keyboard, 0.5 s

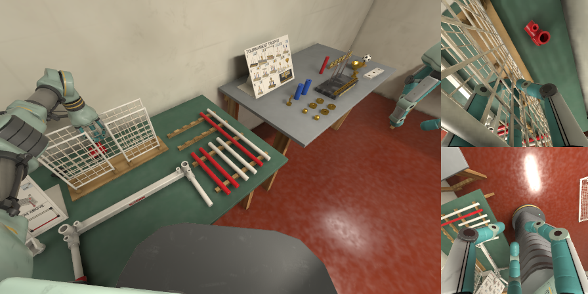R 361 224 271, 0 100 0, -19 0 -98, 40, tips 0 -28 147, 25 14 147, -24 14 147. L -500 535 518, 0 100 0, -64 0 77, 8, tips 0 12 147, 10 -6 147, -10 -6 147. Base. Head 5 49. Camera 709, 0 76 65, 100 0 0

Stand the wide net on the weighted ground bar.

L> x8 thumb 0 -13 -6 index -16 9 -10 middle 17 10 -10
